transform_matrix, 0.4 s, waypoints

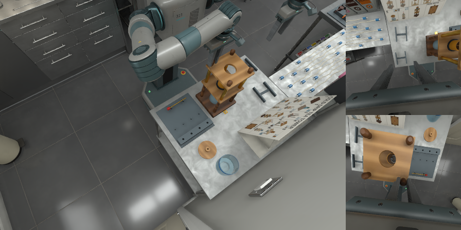R 429 -65 1159, 0 -1 -100, 0 -100 1, 23. L 472 310 1165, 0 0 -100, 0 -100 0, 73. Base. Camera 805 -566 1901, -31 23 -92, 56 83 2
right matrix: 1.000 0.001 -0.003 0.429 0.001 -1.000 -0.006 -0.065 -0.003 0.006 -1.000 1.159; gripper: 0.023
left matrix: 1.000 0.001 -0.002 0.472 0.001 -1.000 0.001 0.310 -0.002 -0.001 -1.000 1.165; gripper: 0.073
base: 0.000 0.000 0.000

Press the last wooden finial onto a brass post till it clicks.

right matrix: 1.000 0.001 -0.002 0.429 0.001 -1.000 -0.007 -0.066 -0.002 0.007 -1.000 1.148; gripper: 0.014
left matrix: 1.000 0.001 -0.002 0.472 0.001 -1.000 0.000 0.310 -0.002 0.000 -1.000 1.165
